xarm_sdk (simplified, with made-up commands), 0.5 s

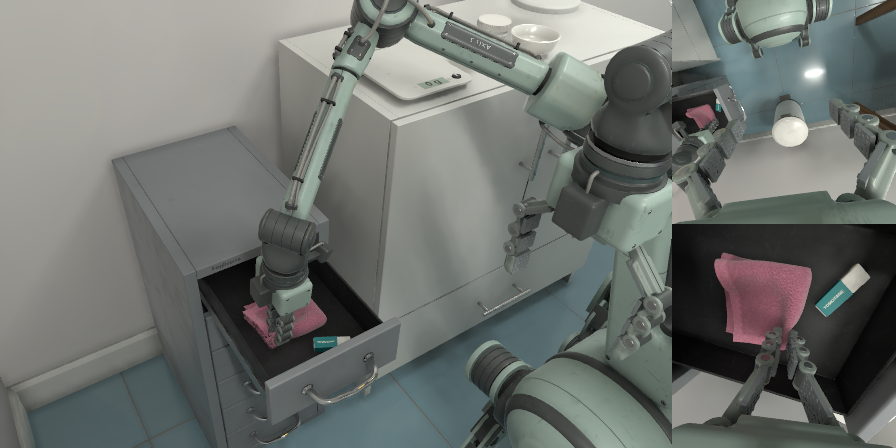R 536 -370 548, 0 -17 -99, 0 99 -17, 8. L 407 -5 870, 0 0 -100, 0 100 0, 116. Camera 809 192 1283, -43 -64 -63, -84 54 2
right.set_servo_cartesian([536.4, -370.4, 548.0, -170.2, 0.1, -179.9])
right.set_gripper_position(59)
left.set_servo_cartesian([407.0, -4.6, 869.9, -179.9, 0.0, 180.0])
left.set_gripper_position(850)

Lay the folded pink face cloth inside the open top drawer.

right.set_servo_cartesian([535.8, -363.0, 554.5, -172.3, 0.0, -179.9])
right.set_gripper_position(247)
left.set_servo_cartesian([407.1, -4.7, 869.8, -179.9, 0.0, 180.0])
